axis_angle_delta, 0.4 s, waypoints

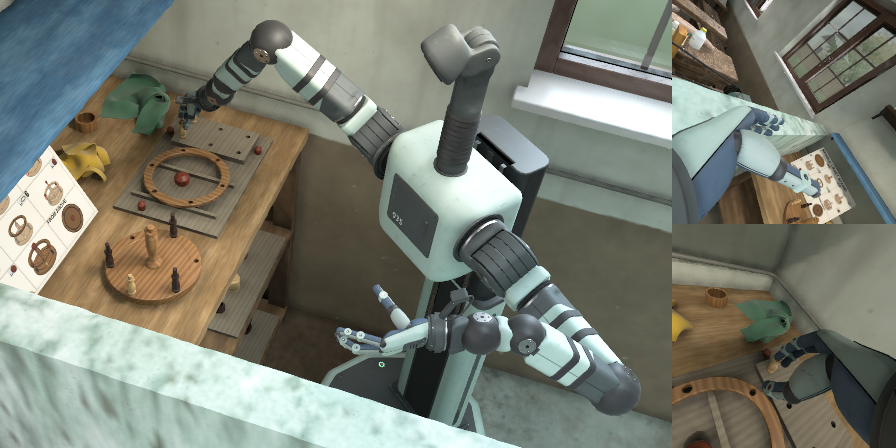R 293 -701 134, 34 -12 -93, -33 -94 0, 30, tips 12 18 105, 20 60 105, 5 61 105, -8 34 55. L 421 216 446, 34 -93 10, -92 -31 25, 81, tips 13 10 103, 18 -89 104, 3 -89 105, -11 -90 102. Base. Camera 1026 869 1553, -44 -54 -72, -83 55 9

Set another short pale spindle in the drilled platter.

right position: -3.9 -4.8 -1.8; rotation: -0.99 -0.13 -0.02 0.1; gripper: 2.9; thumb: 0.0 0.0 0.0; index: 0.0 0.0 0.0; middle: 0.0 -0.1 0.0; ring: 0.0 0.0 -0.1
left rotation: 0.06 -0.98 0.20 0.1
base: 0.0 0.0 0.0
